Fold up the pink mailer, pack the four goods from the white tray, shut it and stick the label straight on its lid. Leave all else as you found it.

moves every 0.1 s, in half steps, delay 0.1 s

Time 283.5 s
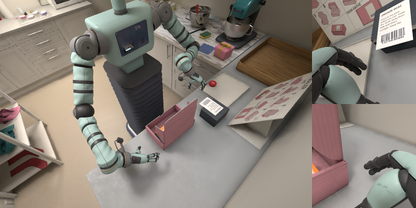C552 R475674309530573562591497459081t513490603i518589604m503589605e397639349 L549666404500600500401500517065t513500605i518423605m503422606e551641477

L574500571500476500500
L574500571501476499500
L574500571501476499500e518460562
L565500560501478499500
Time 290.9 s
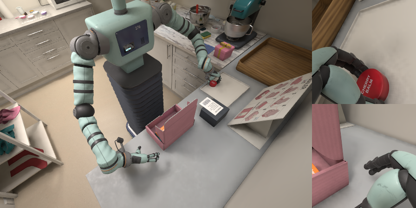C552 R475674309530573562591497459081t513490603i518589604m503589605e398639349 L586687432500600500401500485048t513492605i518431606m503431605e555631502

Lt500496500i500502500m500501500
Lt500491499i500505499m500502499
Lt500489499i500506499m500503499
Lt501488499i500507499m500505499
Li499508499m500506499
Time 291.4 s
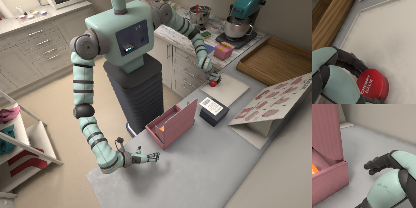C552 R475674309530573562591497459081t513490603i518589604m503589605e398639349 L586687432500600500401500485046t513490604i518432605m503432605e555631502

hold
Lm500505500
hold
hold
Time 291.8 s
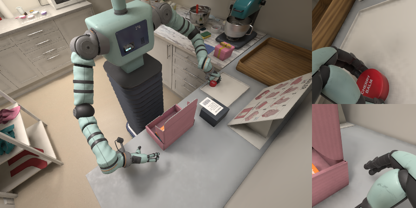C552 R475674309530573562591497459081t513490603i518589604m503589605e398639349 L586687432500600500401500485046t513490604i517432605m503432605e555631502

hold
hold
Lt500490499i500506500
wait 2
Lm501504499
hold
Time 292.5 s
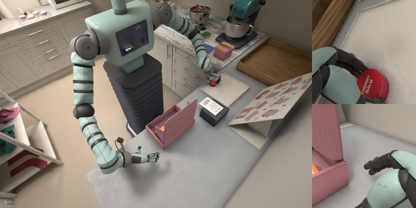C552 R475674309530573562591497459081t513490603i518589604m503589605e398639349 L586687432500600500401500485046t513490604i518432605m503432605e555631502

hold
hold
hold
Lt499489499i500507499m500505499
hold
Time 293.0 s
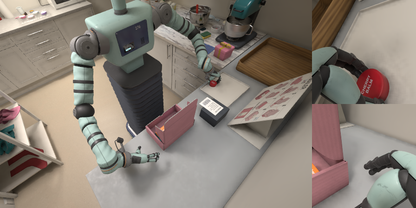C552 R475674309530573562591497459081t513490603i518589604m503589605e398639349 L586687432500600500401500485046t513490604i518432605m504432605e555631502

hold
hold
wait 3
Lt501490499i499506500
hold
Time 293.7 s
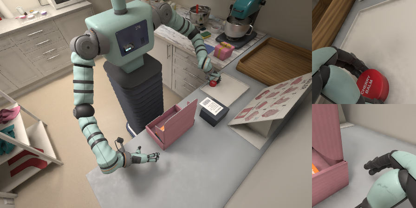C552 R475674309530573562591497459081t513490603i518589604m503589605e398639349 L586687432500600500401500485046t512490604i518433605m503432605e555631502

hold
hold
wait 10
Lt502489499m500504499
hold
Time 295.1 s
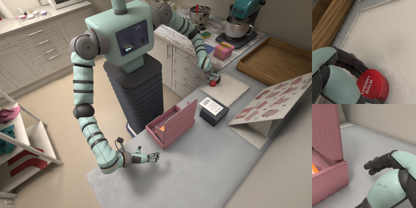C552 R475674309530573562591497459081t513490603i518589604m503589605e398639349 L586687432500600500401500485046t512491604i518432606m503433605e555631502

hold
hold
hold
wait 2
Lt500488499
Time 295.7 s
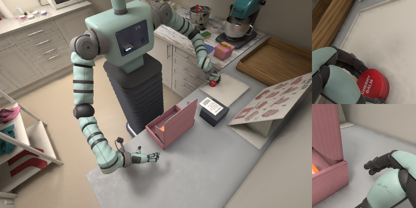C552 R475674309530573562591497459081t513490603i518589604m503589605e398639349 L586687432500600500401500485046t513491604i518432606m503433605e555631502

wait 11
Lt499488499i500507499m501505499
hold
hold
hold
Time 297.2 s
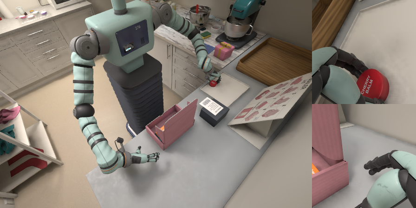C552 R475674309530573562591497459081t513490603i518589604m503589605e398639349 L586687432500600500401500485046t512491604i518433605m504433605e555631502

Lt500489499i499506499
hold
L499490501e506494497
L499470501e508488500
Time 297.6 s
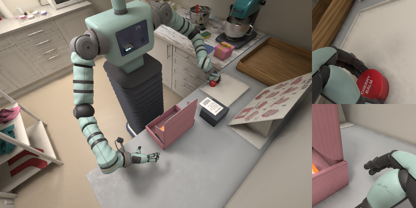C552 R475674309530573562591497459081t513490603i518589604m503589605e398639349 L586687432500600500401500485046t512491604i518433605m504433605e555631502

L495448497e510486502
L479434486500506500500
L460434471500514500500t501489499i500506500
L439456453500524500500
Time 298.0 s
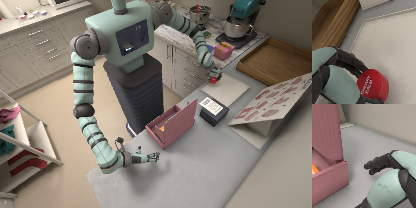C552 R475674309530573562591497459081t513490603i518589604m503589605e398639349 L583676429500600500401500489046t512491604i518433605m504433605e557629502

L421478439500532500500
L413488433500534500500e494528449
L413488433500532500500e493526442
L414488435500532500500e491526439
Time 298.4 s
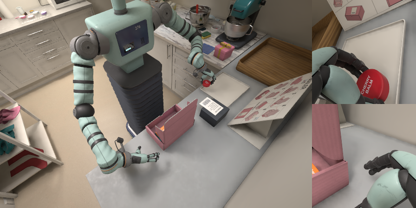C552 R475674309530573562591497459081t513490603i518589604m503589605e398639349 L566671416500600500401500512046t512491604i518432605m504433605e556633494

L414488435499534501500e488524436
L414488435499534501500e485522433
L416486433499534501500e483518430
L417488435500534500500e483512427
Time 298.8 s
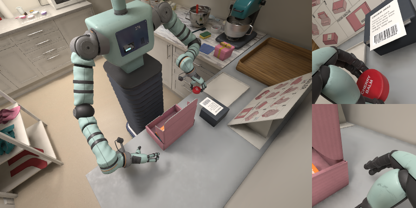C552 R475674309530573562591497459081t513490603i518589604m503589605e397640349 L547669401500600500407500537046t512491604i518432605m504433605e554639480

L417490435500532500500t502489499m500504499e483506427
L417490432499532501500e483500424
L419492431500534503500e484492423
L422496428500534503500e483488424
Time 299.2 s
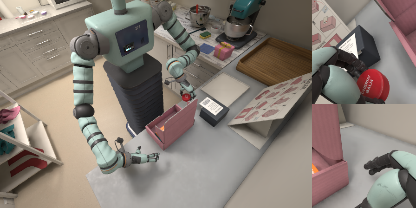C552 R475674309530573562591497459081t513490603i518589604m503589605e397639349 L529667385501600500419500559046t513491604i518432605m503433605e549641463

L429498424499532501500e483482424
L439498417499528501500e483474421
L457504413499522501500e481470425
L481518413499512501500e481470437
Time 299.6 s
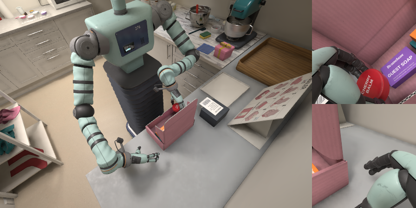C552 R475674309530573562591497459081t513490603i518589604m503589605e397640349 L514668367501600501435500576046t514491604i518432605m503433605e545637445

L501534426e483476454
L508554461
L506562492
L504546504
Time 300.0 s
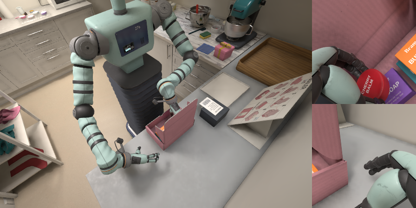C552 R475674309530573562591497459081t513490603i518589604m503589605e397639349 L513677354501600501438500578046t514491604i518432605m503433605e540633434

L503524506
hold
hold
Lt500488499
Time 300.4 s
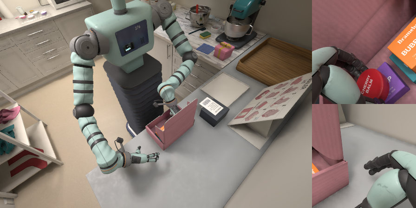C552 R475674309530573562591497459081t513490603i518589604m503589605e397639349 L513682354500600500438500578046t514491604i518432605m503433605e539635436

L503500503
hold
Lt500488499
Lm500505500
hold
hold
hold
Lt499489499m500504499
Lt499490499
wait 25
Lt499490499i499505499m501504499
Lt500496500i500502500m500502500
Lt500501500i500499500m500499500
hold
Lt500501500i500498500m500498500
Lt500502500i500498500m500498500
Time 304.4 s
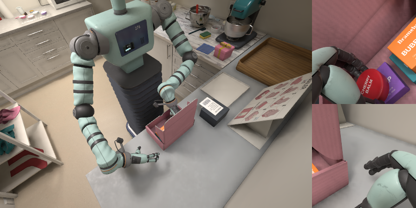C552 R475674309530573562591497459081t513490603i518589604m503589605e397639349 L513682354500600500437500578049t513492604i518431605m503432605e539635436

Lt500504500i500496500m500496500
Lt500507500i500492500m500492500
Lt500505500
hold
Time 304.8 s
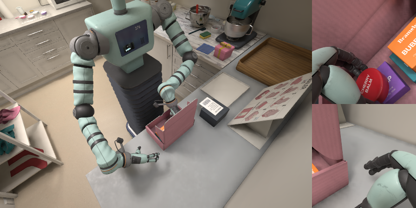C552 R475674309530573562591497459081t513490603i518589604m503589605e397639349 L513683354500600500437500578060t513498604i518425606m503426605e539635436

hold
R515504514 L500480503
R535516527 L500454503t500498500i500501500m500501500
R554528543 L497430503499500499500t500493500i500506500m500507500e510484491
